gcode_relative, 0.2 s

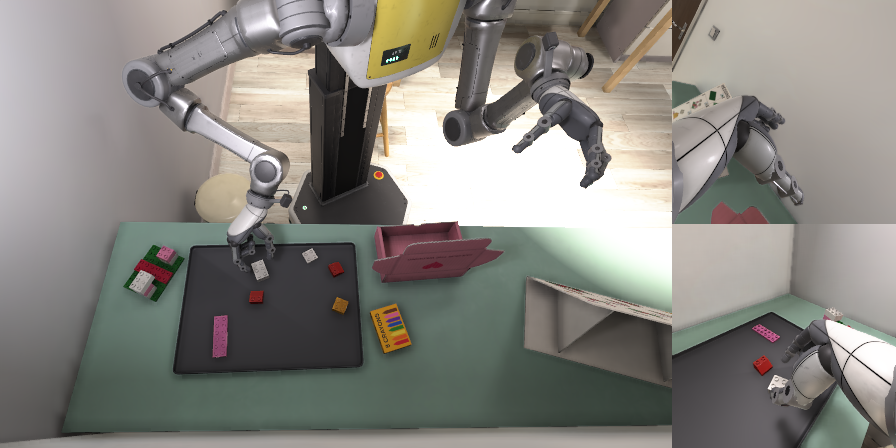R 313 -496 78, 52 2 -85, 2 -100 0, 28, tips 14 20 134, 17 82 136, 7 47 80, -11 43 71. L 525 15 440, 47 -86 -20, -88 -46 -10, 104, tips 9 10 133, 25 -112 135, 6 -113 135, -11 -113 131. Base. Camera 677 -520 943, -38 25 -89, 47 88 5

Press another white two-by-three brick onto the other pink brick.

T1 G91 G1 X-7.3 Y-1.2 Z-10.3 A0.1 B-0.2 C-5.0 S28.0
